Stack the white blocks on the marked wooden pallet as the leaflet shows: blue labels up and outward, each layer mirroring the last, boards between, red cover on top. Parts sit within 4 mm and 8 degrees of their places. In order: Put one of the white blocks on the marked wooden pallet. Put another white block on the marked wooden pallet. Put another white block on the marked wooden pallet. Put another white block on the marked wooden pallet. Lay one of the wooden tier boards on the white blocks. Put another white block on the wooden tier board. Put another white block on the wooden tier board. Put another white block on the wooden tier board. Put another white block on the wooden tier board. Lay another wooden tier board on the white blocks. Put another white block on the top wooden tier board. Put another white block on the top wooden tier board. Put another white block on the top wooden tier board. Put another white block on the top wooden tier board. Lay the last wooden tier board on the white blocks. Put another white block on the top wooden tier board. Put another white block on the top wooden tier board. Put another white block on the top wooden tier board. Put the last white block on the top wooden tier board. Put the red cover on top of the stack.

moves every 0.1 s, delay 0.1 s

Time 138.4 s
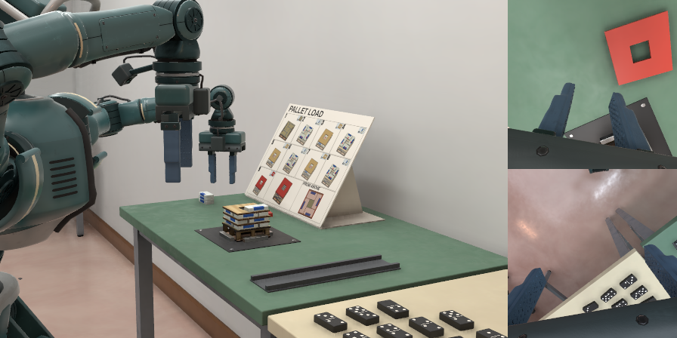C511 R473549507500600501504499600110e425508449 L477593703499600499598500480040e403551699

L479515562501471500500
L480517561501472500500
L482518557501473500500
L485516546501477500500
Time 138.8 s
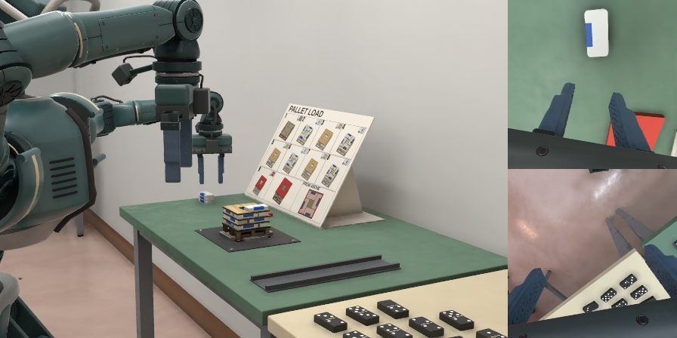C511 R473549507500600501504499600110e425508449 L467599729499600499598501521040e399551699

L491510528501485500500
L497505513501492500500
L500501505
L501500502500499500500
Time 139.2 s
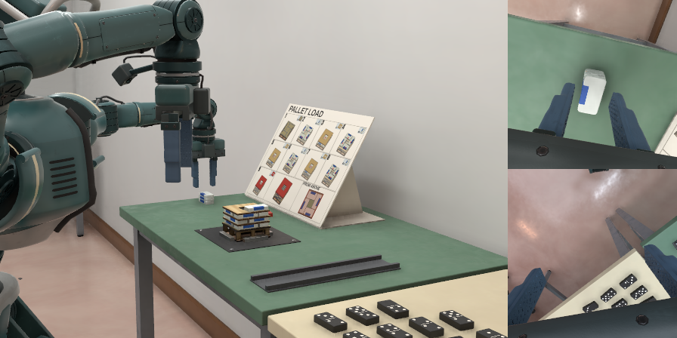C511 R473549507500600501504499600110e425508449 L462604743499600500589501545040e402551699

L501500500
hold
hold
hold
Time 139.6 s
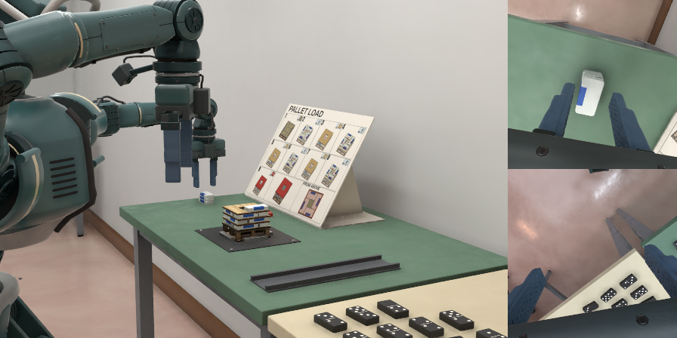C511 R473549507500600501504499600110e425508449 L463604743499600500589501546040e402551699

L500508499500501500500
L500514499500502500500
L500515499
L500510499500501500500
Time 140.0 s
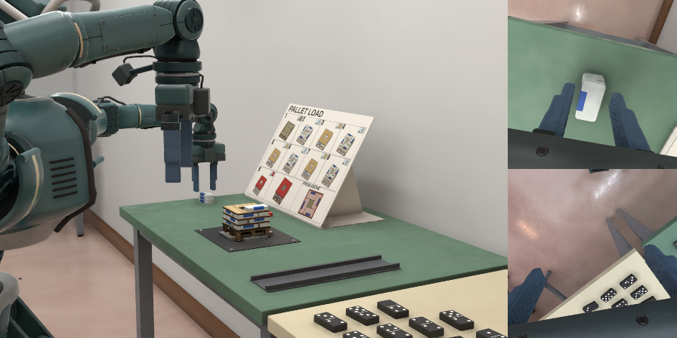C511 R473549507500600501504499600110e425508449 L463608743499600500590501544040e402551699

L500505500
L500502500
hold
hold
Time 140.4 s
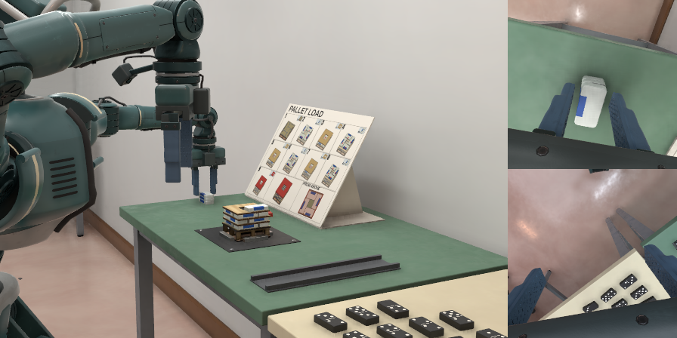C511 R473549507500600501504499600110e425508449 L463610742499600500590501544040e402551699

L500500500500500500476
hold
hold
hold
